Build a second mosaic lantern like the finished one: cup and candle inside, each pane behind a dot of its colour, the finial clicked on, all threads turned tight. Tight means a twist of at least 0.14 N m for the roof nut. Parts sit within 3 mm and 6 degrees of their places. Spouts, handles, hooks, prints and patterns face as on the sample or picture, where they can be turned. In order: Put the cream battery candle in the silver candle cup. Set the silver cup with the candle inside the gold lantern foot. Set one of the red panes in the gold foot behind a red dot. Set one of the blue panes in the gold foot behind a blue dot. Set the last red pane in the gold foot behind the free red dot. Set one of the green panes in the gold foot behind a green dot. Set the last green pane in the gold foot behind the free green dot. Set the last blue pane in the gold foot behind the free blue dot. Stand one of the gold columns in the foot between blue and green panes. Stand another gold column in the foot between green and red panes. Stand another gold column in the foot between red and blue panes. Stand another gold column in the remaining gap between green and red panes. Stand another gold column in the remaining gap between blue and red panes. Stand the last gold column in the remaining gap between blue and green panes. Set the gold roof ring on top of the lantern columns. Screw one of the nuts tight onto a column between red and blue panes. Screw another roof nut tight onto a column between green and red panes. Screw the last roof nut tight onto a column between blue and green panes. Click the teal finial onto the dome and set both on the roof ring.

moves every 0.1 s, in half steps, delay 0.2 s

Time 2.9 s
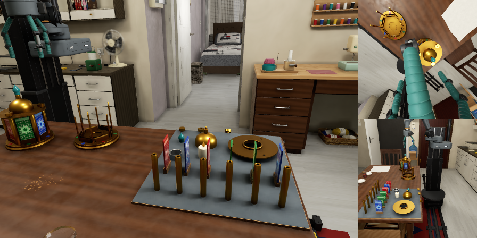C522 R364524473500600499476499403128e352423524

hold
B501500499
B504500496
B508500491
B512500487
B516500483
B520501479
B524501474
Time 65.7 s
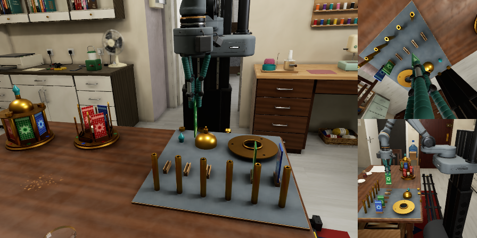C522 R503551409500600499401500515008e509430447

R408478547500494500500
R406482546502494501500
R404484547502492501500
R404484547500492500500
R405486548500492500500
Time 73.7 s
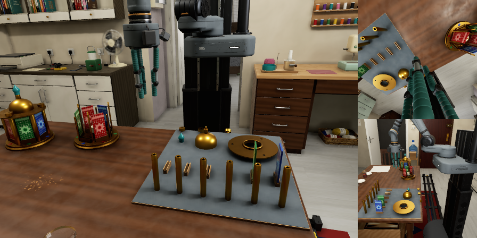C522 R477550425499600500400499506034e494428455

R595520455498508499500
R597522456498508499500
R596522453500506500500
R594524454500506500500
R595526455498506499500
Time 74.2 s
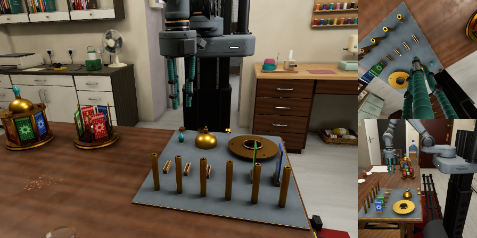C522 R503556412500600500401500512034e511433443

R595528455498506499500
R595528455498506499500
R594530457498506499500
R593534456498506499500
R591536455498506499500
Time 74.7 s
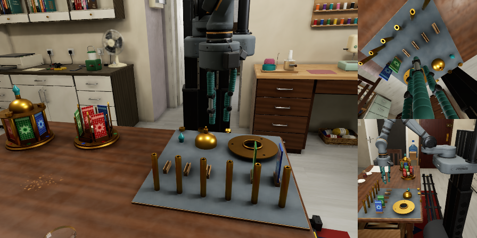C522 R528564400500600500402500518034e529441433

R579534462498506499500
R562530472
R536522482498502499500
R514510492
hold
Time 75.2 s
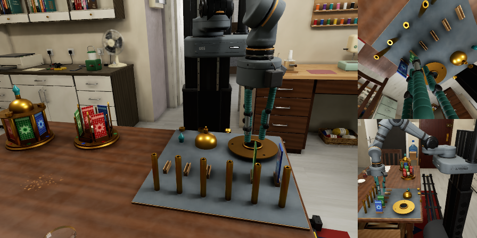C522 R547572391500600500403500523034e543451426

hold
hold
hold
R500520500
R500540500500502500466
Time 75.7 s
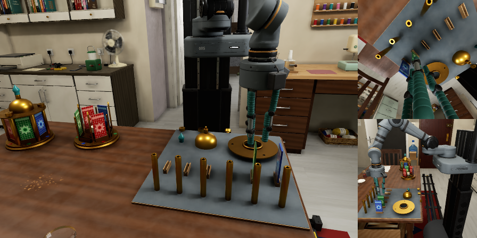C522 R547573390500600499403500523034e543451426

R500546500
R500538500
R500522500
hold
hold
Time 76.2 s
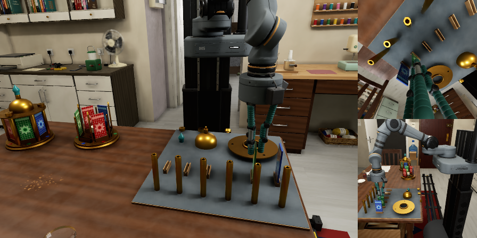C522 R547582391500600500403500524010e543458422

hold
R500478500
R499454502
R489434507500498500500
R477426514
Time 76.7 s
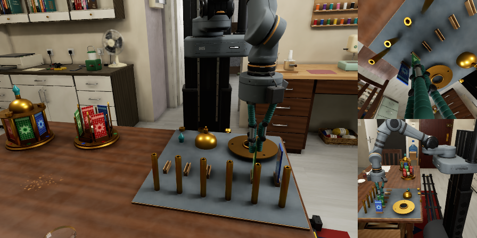C522 R547577390500600499403501523009e543454424

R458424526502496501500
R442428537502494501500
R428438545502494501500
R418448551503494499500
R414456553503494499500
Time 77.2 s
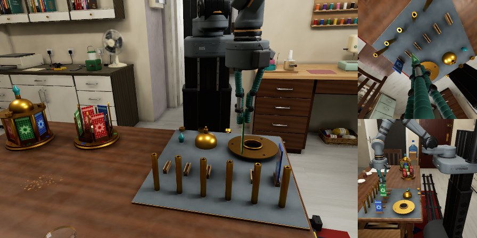C522 R535558398500600498402500519009e534437436

R411462554502492501500
R410468555502492501500
R409474557502492501500
R407478556502492501500
R407480556502492501500e436482548
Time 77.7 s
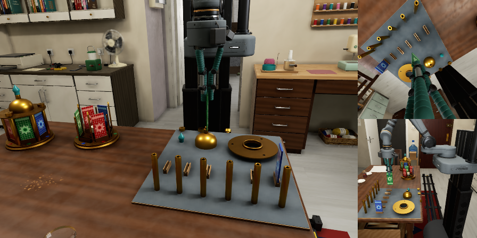C522 R512548413500600499401500512008e518427450

R409482557502492501500
R408482559503492499500
R406484558503492499500
R407488556502492501500
R407490556501492503500
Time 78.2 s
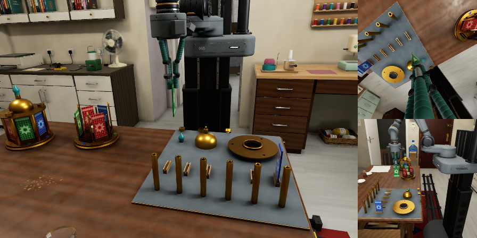C522 R487543429500600500400500505008e501423463

R408492559502492501500
R408492559500492500500
R407494556500492500500
R406494555500492500500
R406496555502492501500
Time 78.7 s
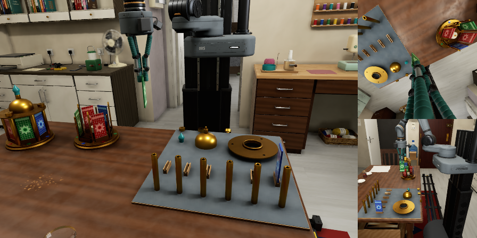C522 R462541445500600499400500497008e486422475

R406498558501492503500
R406502558501492503500
R407504556499492502500
R410506555500492500500
R425508546499494502500
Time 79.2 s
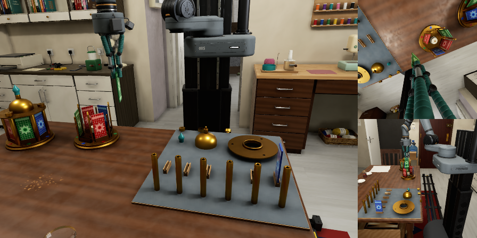C522 R436541461500600500401500489008e471425484

R448508532501496503500
R475504515
hold
R500500500
R500500500
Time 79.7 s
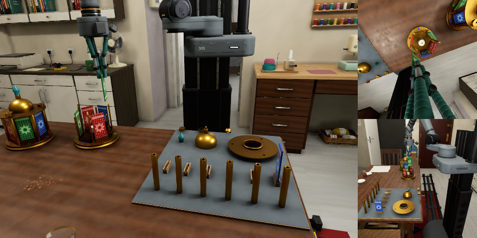C522 R424542469499600500401499486008e463427488

R500502500
R501518498
R501540498503500499500
R499566497504500500500
R498584496504500500500
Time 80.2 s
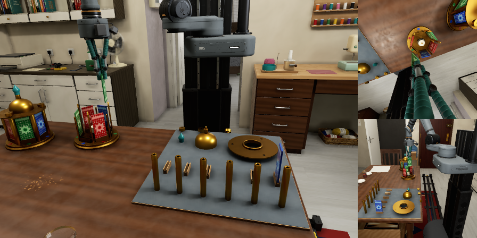C522 R425547469500600501401500486008e460429487

R499592497504500500500
R500588496505500503500
R502572497
R501552498503500502500
R500540500
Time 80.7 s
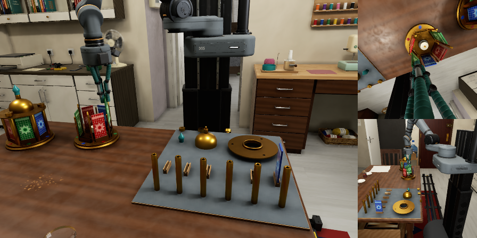C522 R425569467499600505401500486008e449443477

R500532500
R499518497
R500506496
R501504498496500500500
R501510503494500499500
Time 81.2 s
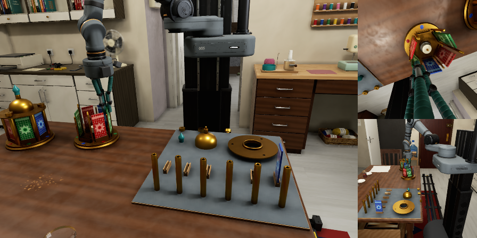C522 R425576467499600506401500486008e446448474

R499514506492500498500
R498514508492500498500
R499508506
hold
hold
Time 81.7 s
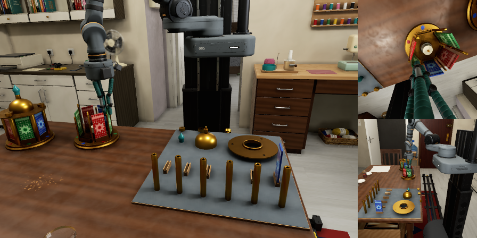C522 R424579468500600500401500486008e443450477

R500502500500500500510
R500500500500500500508
hold
hold
R498500499
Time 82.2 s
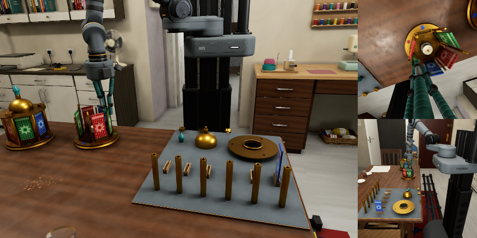C522 R425579468500600500401500486017e443450477

hold
hold
hold
R500500500500500500511
hold
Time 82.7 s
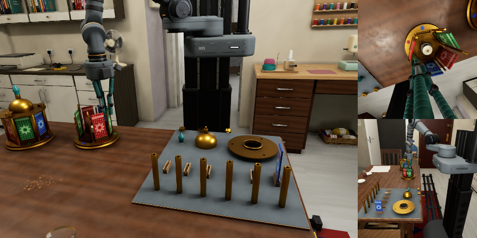C522 R424579468500600500401500486017e443450477

hold
hold
R500496500500500500506
R500476500
R502452501
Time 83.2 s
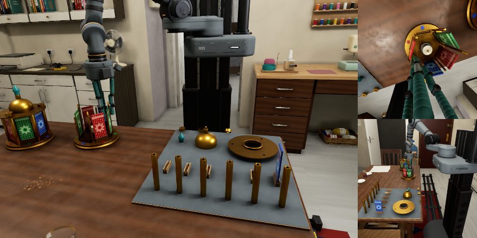C522 R424579468500600500401500486031e443449477

R504434500
R511426497
R522424487
R536428480500502500500
R555436468500504500500
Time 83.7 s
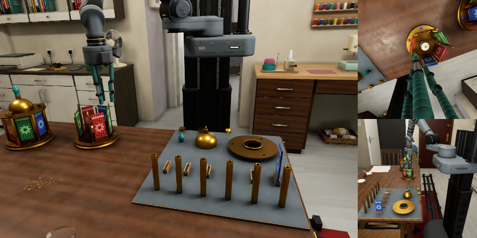C522 R426562467499600500401499486034e453436481

R572444459501506498500
R584458450501506498500
R591470447501508498500
R595480448501508498500
R596488446501508498500
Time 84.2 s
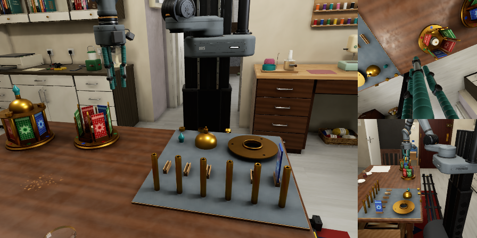C522 R445548456499600500400499491034e473426478

R597494444501506498500
R594500445501506498500
R594504445498508499500
R596506446498508499500
R596508446498508499500
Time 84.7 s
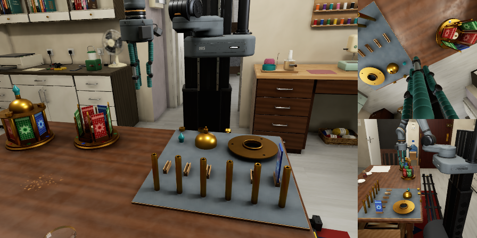C522 R471547441499600500400499498034e490423468

R596512446501508498500
R594516445501506498500
R593516444498506499500
R593518447498508499500
R593518447498508499500
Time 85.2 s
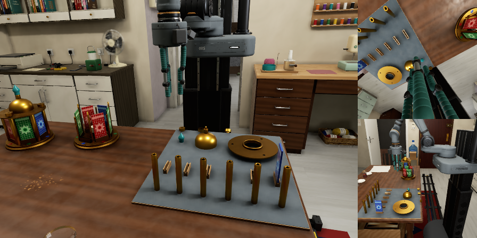C522 R497550425500600500400499505034e507426455

R593520447498506499500
R593522447498506499500
R593524447498508499500
R593526444498508499500
R592528446498506499500
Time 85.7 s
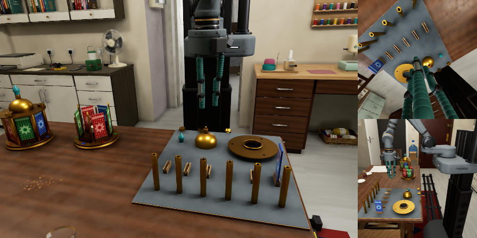C522 R522556411500600500401500512034e524432442

R591530447498506499500
R591532447498508499500
R591532447498508499500
R591536447497506501500
R587538450497506501500
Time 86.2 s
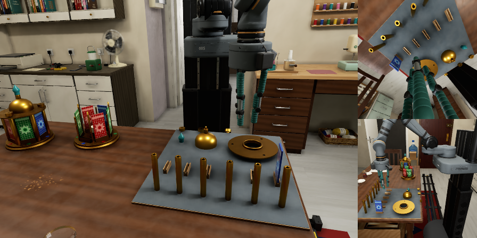C522 R547564396500600500402500520034e542443431

R570536458
R548528471498502499500
R524514484
R506504494
hold
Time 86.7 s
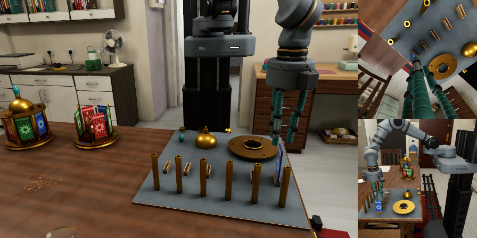C522 R563572387499600500403499523034e554455425

hold
hold
hold
R500520500
R500540500500502500466
R500546500
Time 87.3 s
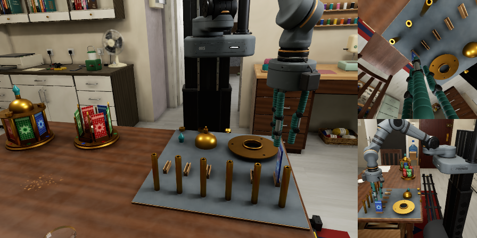C522 R563573386500600499403500523034e554456425

R500538500
R500522500
R500508500
hold
hold
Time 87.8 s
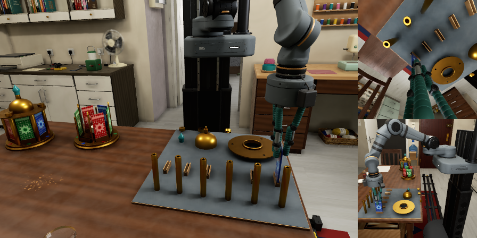C522 R563582387500600500403500524010e554462422

hold
hold
R500478500
R497454501500498500500
R487436506500496500500
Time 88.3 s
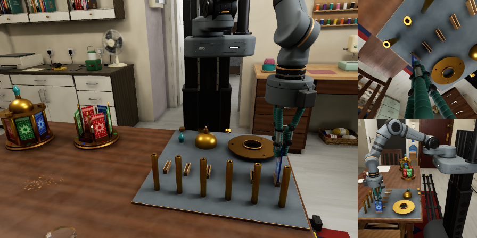C522 R563582387500600500403500524008e554460423

R474428512500494500500
R455428520500488500500
R434430528503484499500
R418440534503480499500
R408448535502478501500
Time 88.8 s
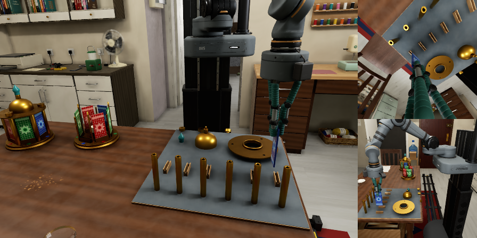C522 R556564390500600498401500516008e546444431

R404456538502476501500
R403462540502474501500
R402468539502474501500
R401472540502474501500
R401476540502474501500
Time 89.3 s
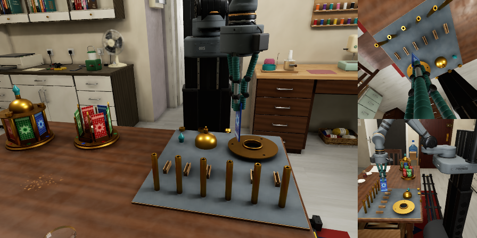C522 R531551400500600498400500494008e528432442

R401478540502474501500
R399480539502474501500
R398480541502474501500
R398482541502474501500
R398484541502474501500
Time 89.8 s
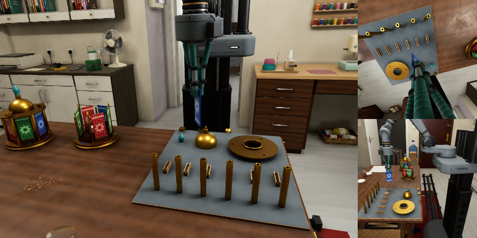C522 R504545411500600499405500470008e510427452

R398488541502474501500
R398488541500474500500
R398490541499474502500
R398490541499474502500
R398492541502474501500
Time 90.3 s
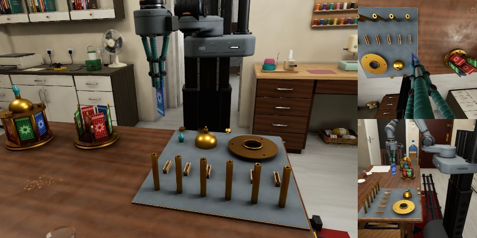C522 R476541423500600500414500448008e493425462

R396494540502472501500
R396496540499472502500
R396496540499474502500
R398498541500474500500
R398500541500472500500
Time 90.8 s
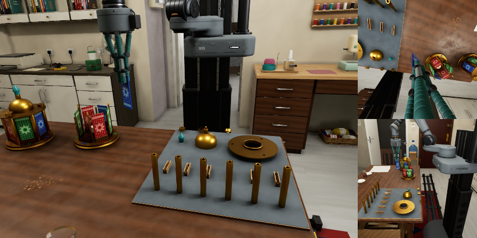C522 R448539434500600500430500429008e476428470

R396502540499472502500
R395504542501474503500
R398506541499474502500
R402510539499474502500
R419514530499478502500
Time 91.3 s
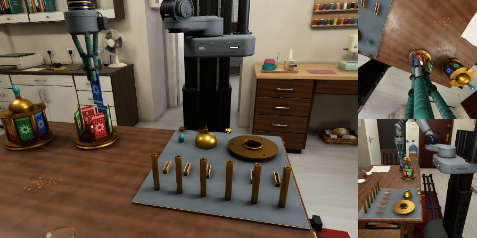C522 R421539446500600501450501414008e458435476

R442514523499486502500
R470508510501492503500
R491502504
hold
hold
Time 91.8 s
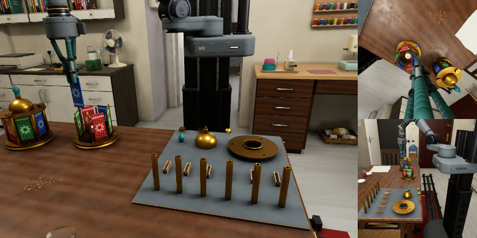C522 R405542452500600500463500407008e450441479

R501518498
R501540498499500502500
R503564499501500503500
R504578498501500505500
R504588498501500505500
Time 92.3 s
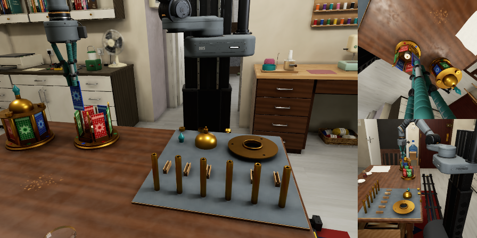C522 R405548452499600500463500407008e448443477

R503586499501500505500
R503570499
R503550499501500503500
R502538501
R502532501
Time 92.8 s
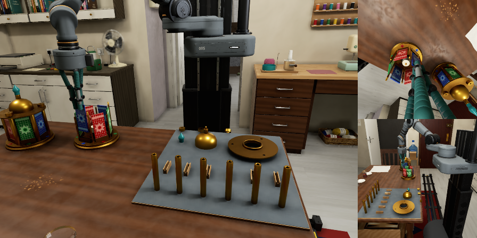C522 R406569452495600502463500407008e444453472

R503518499
R504506498
R503504499499500497500
R497508501499500495500
R491514504497500493500
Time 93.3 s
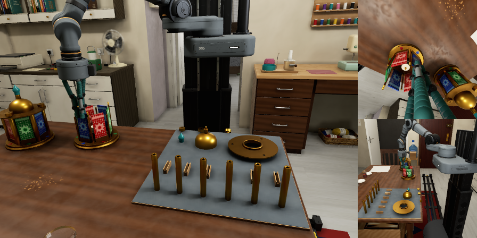C522 R406575451495600502463500407008e442456471

R491516504495500492500
R495508501
hold
hold
R499502497500500500510
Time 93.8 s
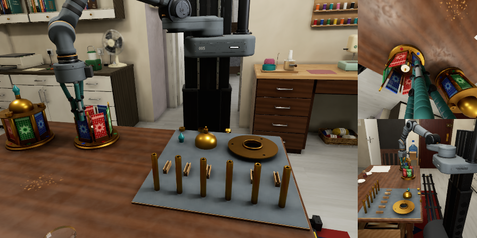C522 R405578452500600500463500407008e439460473

R499500497500500500508
hold
hold
hold
hold
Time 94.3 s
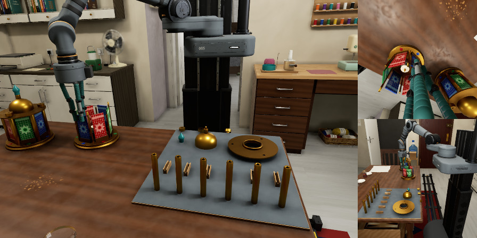C522 R405578452500600500463500407019e439460472

hold
hold
R499500502500500500511
hold
R500500500
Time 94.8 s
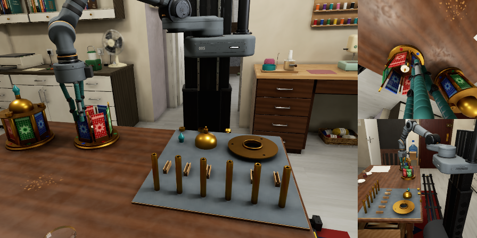C522 R405578452500600500463500407016e439460473

hold
hold
hold
R500488500500500500506
R500466500
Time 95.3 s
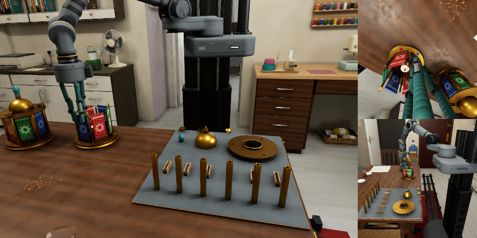C522 R405578452500600500463500407027e439460473

R503442499
R505426499501502498500
R514420488501508498500
R530422474500516500500
R547434458500524500500
